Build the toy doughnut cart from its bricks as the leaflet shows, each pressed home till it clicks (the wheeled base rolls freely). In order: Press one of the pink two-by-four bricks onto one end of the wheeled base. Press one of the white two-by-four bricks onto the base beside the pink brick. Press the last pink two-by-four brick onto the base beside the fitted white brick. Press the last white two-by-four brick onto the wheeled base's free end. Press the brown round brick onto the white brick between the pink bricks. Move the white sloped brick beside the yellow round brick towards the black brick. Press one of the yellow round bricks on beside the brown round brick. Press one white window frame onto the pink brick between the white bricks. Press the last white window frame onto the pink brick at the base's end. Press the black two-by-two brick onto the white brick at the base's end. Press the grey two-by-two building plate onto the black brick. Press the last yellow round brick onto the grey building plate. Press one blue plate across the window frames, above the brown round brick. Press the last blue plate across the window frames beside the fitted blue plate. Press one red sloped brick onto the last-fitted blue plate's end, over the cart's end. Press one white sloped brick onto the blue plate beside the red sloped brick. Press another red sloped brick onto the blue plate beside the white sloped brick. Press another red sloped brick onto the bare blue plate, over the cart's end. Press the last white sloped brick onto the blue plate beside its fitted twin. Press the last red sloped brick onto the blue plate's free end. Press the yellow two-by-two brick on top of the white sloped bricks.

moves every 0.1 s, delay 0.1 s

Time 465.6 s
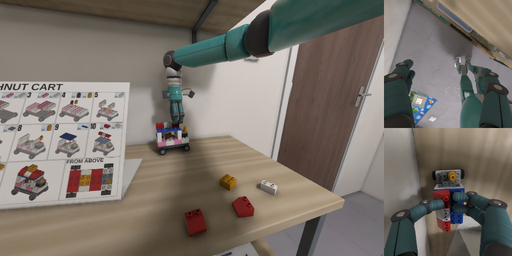C515 R484530386500600501536500407014t500485627i512516631m488516631e546467345 L405504222500600500569500572126t500575645i512426647m488426647e399447147 E454515

R501513499499500500500t500497504
R502514499t500496506
R502514498t500495506
Rt500495507
Rt500494509
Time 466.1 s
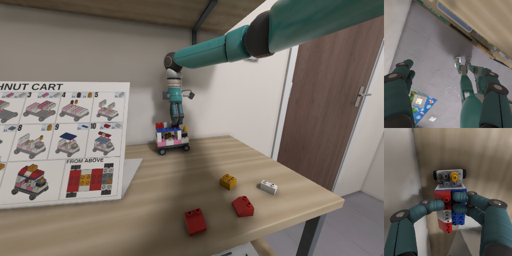C515 R484531387499600501535502406014t500485625i512516631m488516631e546467345 L405504222500600500569500572126t500575645i512426647m488426647e399447147 E454515

Rt500494509
Rt500493510
Rt500493510
R503512498t500492511
R503508498
R503501498t500491511
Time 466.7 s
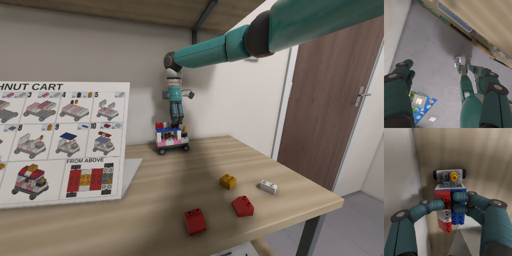C515 R484531386499600501535502406014t500485627i512516631m488516631e546467345 L405504222500600500569500572126t500575645i512426647m488426647e398447147 E454515

R503492499
R502482500499500499500t500497504i500498500m500499500
R507470498500501499500t500502498
R515464492500503500500t500506494
R531479484500510500500e538483497
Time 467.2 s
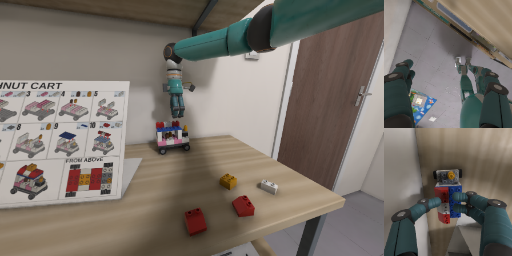C515 R486522385500600500535500406018t500480634i512515631m488515631e548463344 L405504222500600500569500572126t500575645i512426647m488426647e399447147 E454515

R545499478500516500500e552487494
R551510476499521500500t500501499e556490490
R550512476499524500500e553491486
R551513475499527500500e550491483
R550510476500529500500e547486478
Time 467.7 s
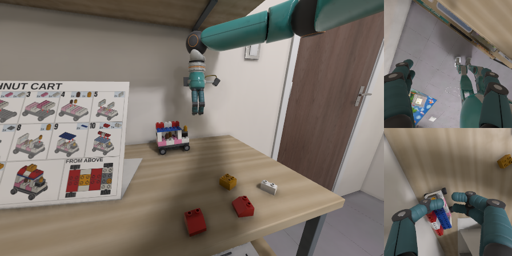C515 R508520374500600500504500400013t500484630i512514631m488515631e574456340 L405504222500600500569500572126t500575645i512426647m488426647e398447147 E454515

R551513475499531500500
R550513475499531500500
R550512476499530500500
R550512476499530500500
R550512475500528500500
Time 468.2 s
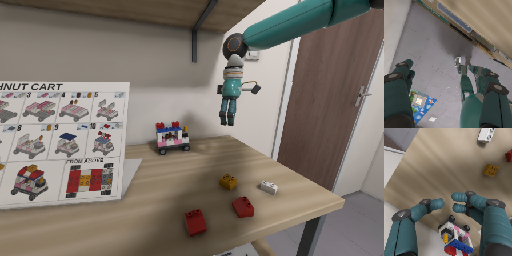C515 R536527361500600500449500414013t500485630i512514631m488515631e599448325 L405504222500600500569500572126t500575645i512426647m488426647e399447147 E454515

R550511475500526499500e527483464
R547511477499523499500e522486466
R544511479499519500500
R535508483500513500500
R525505488500508500500
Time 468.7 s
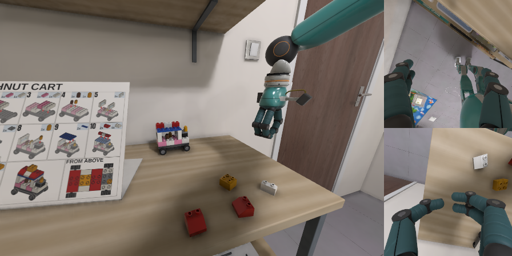C515 R562533348500600500416500446013t500485630i512514631m488515631e612438306 L405504222500600500569500572126t500575645i512426647m488426647e399447147 E454515

R513503493
hold
hold
R500500501500501500500
hold
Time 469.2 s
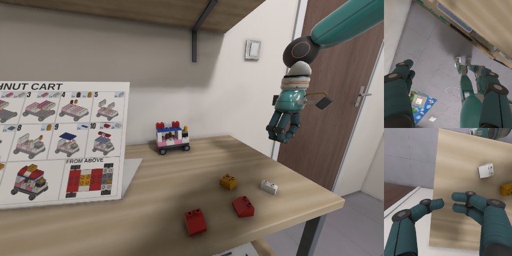C515 R569534344500600500412500452013t500485630i512514631m488515631e614436301 L405504222500600500569500572126t500575645i512426647m488426647e399447147 E454515

hold
hold
B501502499
B503506497
B505511494
B506515492
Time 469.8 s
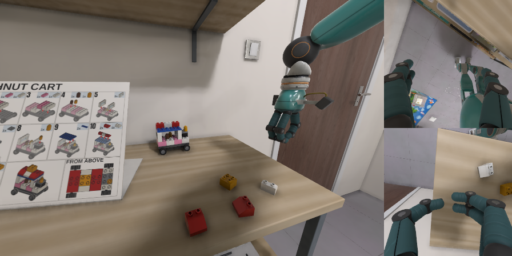C515 R569535344499600500412500453013t500485630i512514631m488515631e614436301 L405504222499600500569500572126t500575645i512426647m488426647e398447147 E454515

R499500499 B508519490
B510522489
B512526487
B513529485
B514532484
